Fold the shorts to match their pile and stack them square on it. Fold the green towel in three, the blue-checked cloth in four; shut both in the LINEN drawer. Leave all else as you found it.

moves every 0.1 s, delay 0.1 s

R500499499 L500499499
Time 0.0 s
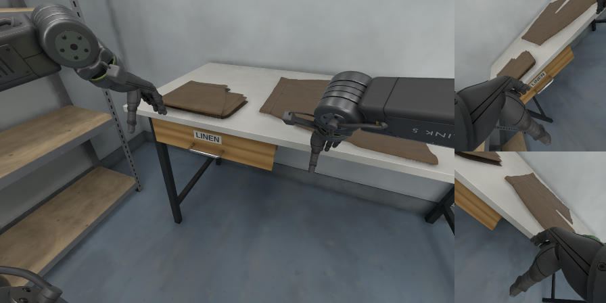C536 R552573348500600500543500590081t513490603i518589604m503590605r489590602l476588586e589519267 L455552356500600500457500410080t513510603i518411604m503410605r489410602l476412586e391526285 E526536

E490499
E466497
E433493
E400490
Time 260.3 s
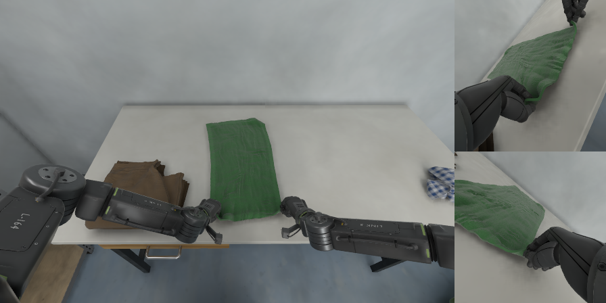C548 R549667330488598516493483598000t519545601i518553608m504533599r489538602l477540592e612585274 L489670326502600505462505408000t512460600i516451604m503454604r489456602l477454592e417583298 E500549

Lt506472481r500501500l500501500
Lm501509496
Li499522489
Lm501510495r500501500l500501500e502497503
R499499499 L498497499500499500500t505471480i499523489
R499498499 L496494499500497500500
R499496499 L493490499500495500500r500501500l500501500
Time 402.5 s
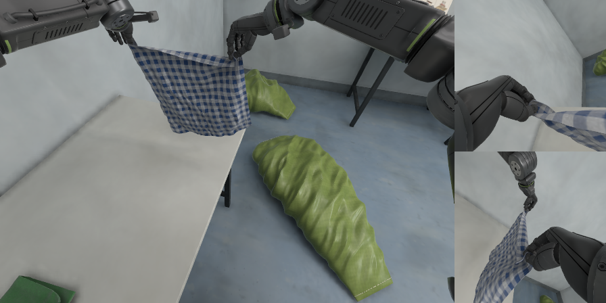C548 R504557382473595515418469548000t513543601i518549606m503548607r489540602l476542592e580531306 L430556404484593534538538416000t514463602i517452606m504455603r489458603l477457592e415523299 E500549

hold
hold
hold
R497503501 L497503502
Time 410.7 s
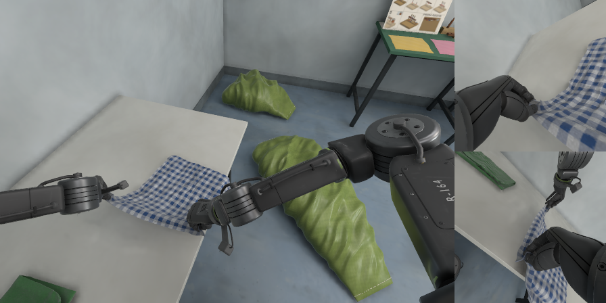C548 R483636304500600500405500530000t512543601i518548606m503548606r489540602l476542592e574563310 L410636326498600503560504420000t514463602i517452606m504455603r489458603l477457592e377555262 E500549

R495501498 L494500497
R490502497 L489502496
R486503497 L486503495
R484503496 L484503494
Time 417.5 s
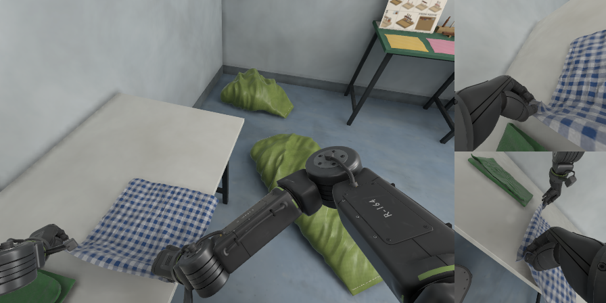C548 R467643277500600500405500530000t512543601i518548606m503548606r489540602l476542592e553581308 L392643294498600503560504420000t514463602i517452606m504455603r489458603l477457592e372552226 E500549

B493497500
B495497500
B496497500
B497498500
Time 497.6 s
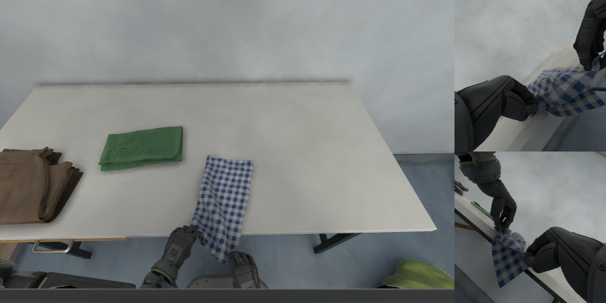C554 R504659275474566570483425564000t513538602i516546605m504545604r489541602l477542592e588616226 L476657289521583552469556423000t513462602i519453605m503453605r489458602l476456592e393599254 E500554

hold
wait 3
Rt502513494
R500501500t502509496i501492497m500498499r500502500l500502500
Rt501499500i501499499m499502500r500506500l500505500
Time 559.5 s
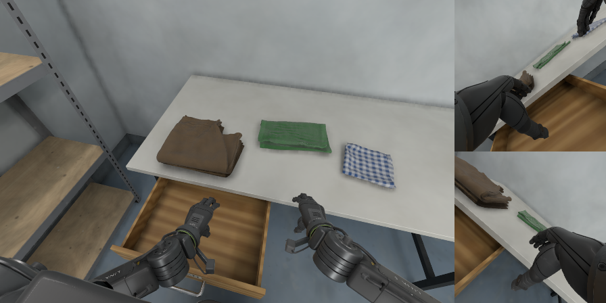C548 R550642317493595529511472595075t513495605i518583605m503583605r489583603l477583588e609602233 L490645316520592533473537411074t512504604i518417606m503418605r489417603l477419589e406612244 E514549

R499501502497500501500t500498500m500502500r500502499l500502499 L516494536490504502500
R499500502498500501500 L512496528492503502500t500502500m500498500r500498500l499496498
Rr500501500 L509497521494502501500e510500530
R499500500499500500500 L505498512
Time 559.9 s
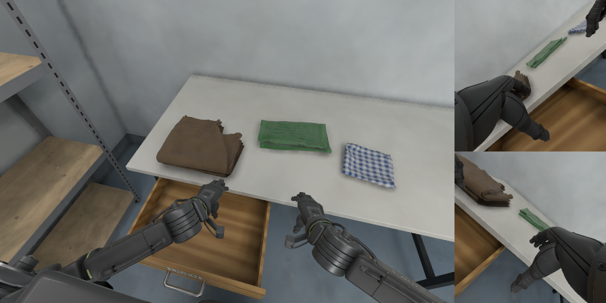C548 R550643318492596526511475596080t513493604i518585605m503585605r489585602l477585587e609602234 L495643328518596521468526409079t512507604i518415605m503415605r489415603l477417588e412615262 E514549

hold
L500499500
L500499499500500500500
hold
L500500499
hold
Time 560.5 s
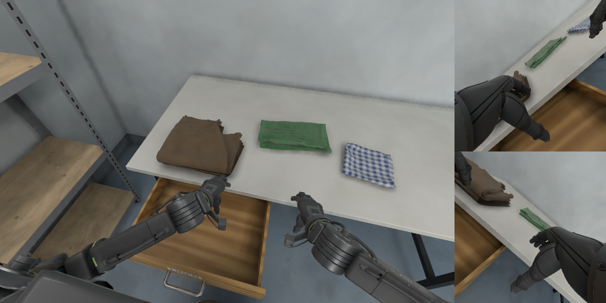C548 R550643318492597525511476596080t512493604i518585605m503585605r489586602l477585587e609603235 L496643331518596519468524408079t512507604i518415606m503415605r489414603l477416588e413615266 E514549

hold
L499499498
hold
hold
L499500499
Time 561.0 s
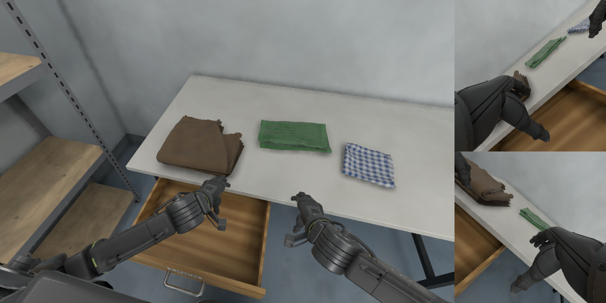C548 R550643318492597525511476596080t512493604i518585605m503585605r489586602l477585587e609603235 L496643330518597519468524408079t512507604i518415606m503415605r489414603l477416588e413615266 E514549

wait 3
E493499
E473495
E451490
E442488
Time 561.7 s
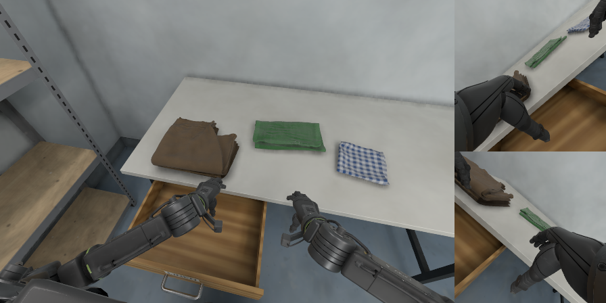C548 R547643319492597525508476597080t512493604i518585605m503585605r489586602l477585587e609603238 L492643330518597519470524408079t512507604i518415606m503415605r489414603l477416588e412615263 E512548

E454490
hold
hold
hold
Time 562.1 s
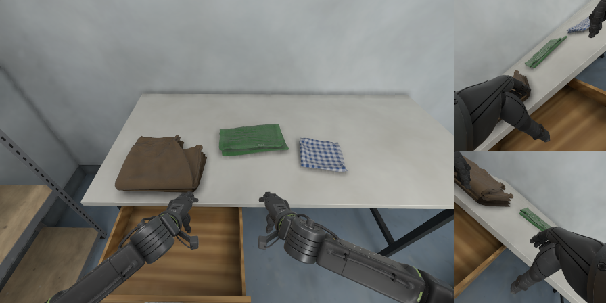C545 R528644326487597522488476596080t512493604i518585605m503585605r489586602l477585587e605603260 L472644325513597523490524403079t512507604i518415606m503415605r489414603l477416588e407616243 E500546

hold
hold
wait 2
B502494501
B506482503
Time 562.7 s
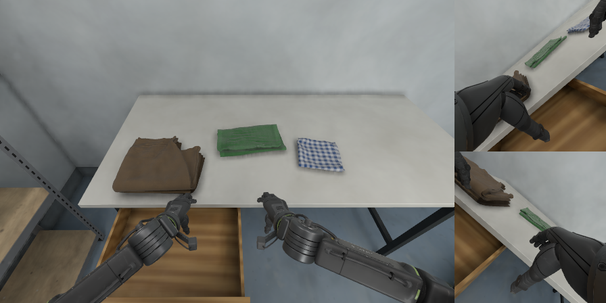C545 R527644326486597522487476596080t512493604i518585605m503585605r489586602l477585587e605603260 L472644325513596523491524403079t512507604i518415606m503415605r489414603l477416588e407616243 E500546

B510468506
B514457509
B517448510
B518444510
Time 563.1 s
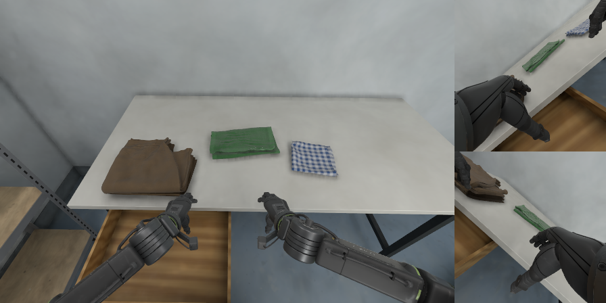C545 R528644327487597522487476596080t512493604i518585605m503585605r489586602l477585587e603603259 L472644326513596523491524403079t512507604i518415606m503415605r489414603l477416588e406616243 E500546

B518444510
B517449510
B514457509
B510469506
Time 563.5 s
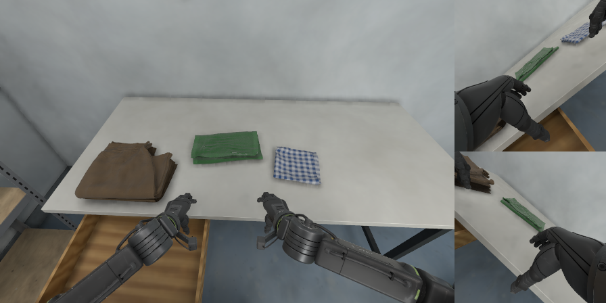C545 R527644326486597522487476596080t512493604i518585605m503585605r489586602l477585587e604603260 L471644325513597523491524403079t512507604i518415606m503415605r489414603l477416588e406616242 E500546

B505483503
B505494502
B514498506
B529496512
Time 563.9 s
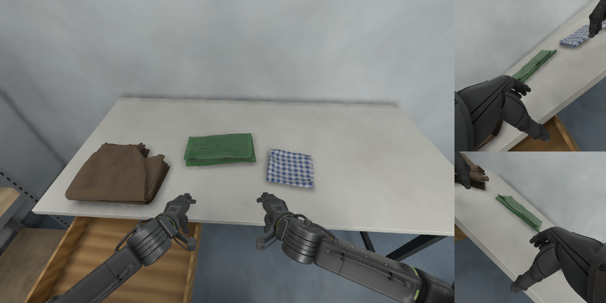C545 R526643326486596522487476596080t512493604i518585605m503585605r489586602l477585587e604604261 L471644325513596523491524403079t512507604i518415606m503415605r489414603l477416588e406616243 E500546

B540493517
B544491519
B541492517
B531494513
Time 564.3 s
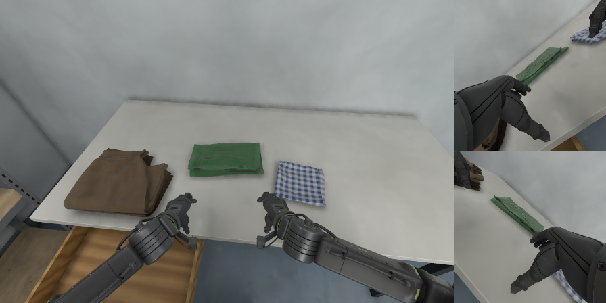C545 R527644326486597522487476596080t512493604i518585605m503585605r489586602l477585587e604603256 L471644325513597522491524403079t512507604i518415606m503415605r489414603l477416588e406616240 E500546

B516497507
hold
hold
hold
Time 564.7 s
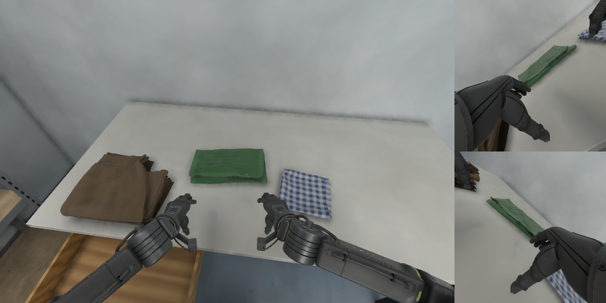C545 R527643325486597522487476596080t512493604i518585605m503585605r489586602l477585587e605603260 L472644324513596523491524403079t512507604i518415606m503415605r489414603l477416588e407616242 E500546

hold
R500501503
hold
hold
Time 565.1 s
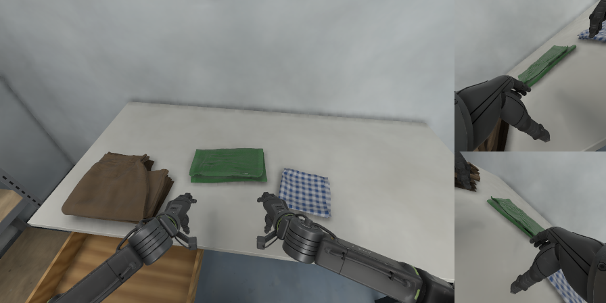C545 R527644326486597522487476596080t512493604i518585605m503585605r489586602l477585587e605603260 L472644325513597522491524403079t512507604i518415606m503415605r489414603l477416588e407616242 E500546

hold
hold
hold
R499500507t500501500 L501500507
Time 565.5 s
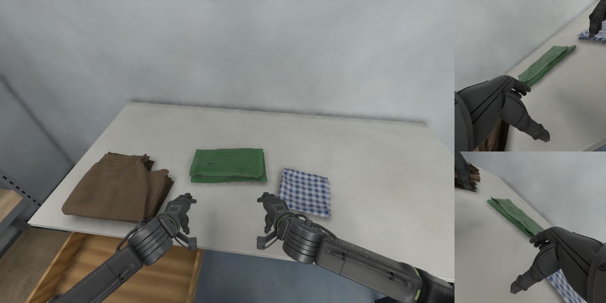C545 R527644326486597522487476596080t512493604i518585605m503585605r489586602l477585587e605604261 L472644325513596523491524403079t512507604i518415606m503415605r489414603l477416588e407616243 E500546

R498500515500501499500t500502500i500499500r500499500l500499501 L502500514500499501500t500499500i500501500m500501500r500501500l500499500
R497500526m500499500 L503500524
R497500533500502499500t500502500i500498500m500498500r500498500 L504500532500498501500t500498500m500502500l500501500
R497500537500502499500l500499500 L504500536500498501500t500495501i500501500r500501500
